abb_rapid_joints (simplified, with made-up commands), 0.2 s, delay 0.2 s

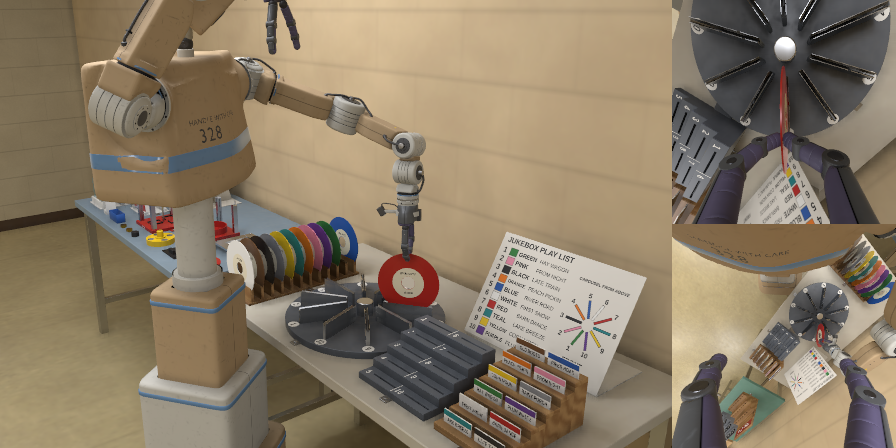R joints 160 -19 -122 50 60 107 -153, 237 57 790, 14 0 -99, 0 100 0, 126, tips 0 -74 146, 0 74 147. L joints 68 26 -87 43 -68 -6 14, 473 332 212, 4 -6 -100, 1 100 -6, 0, tips 0 5 145, 0 -8 146. Torso joints 736. Base. Camera 820 -1406 880, -29 91 -31, 95 30 -1
T_ROB_R: MoveAbsJ [159.6,-19.0,-122.4,50.0,60.1,106.8,-152.7], v10, fine, tool0;
T_ROB_R: g_MoveTo 126.1;
T_ROB_R: Set_thumb [0.0,-74.4,146.1];
T_ROB_R: Set_index [0.0,73.6,146.7];
T_ROB_L: MoveAbsJ [67.8,26.2,-86.8,42.9,-67.7,-6.0,13.9], v10, fine, tool0;
T_ROB_L: g_MoveTo 0.0;
T_ROB_L: Set_thumb [0.0,5.0,145.1];
T_ROB_L: Set_index [0.0,-7.6,145.6];
Set_torso [736.0];
Set_base [0.0,0.0,0.0];

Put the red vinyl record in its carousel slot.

T_ROB_R: MoveAbsJ [159.6,-19.1,-122.3,50.0,60.0,106.8,-152.7], v10, fine, tool0;
T_ROB_L: MoveAbsJ [66.1,23.3,-88.3,36.7,-64.4,-4.2,11.1], v150, fine, tool0;
T_ROB_L: Set_thumb [0.0,-9.7,137.5];
T_ROB_L: Set_index [0.0,14.0,134.0];
Set_base [0.0,0.1,0.0];
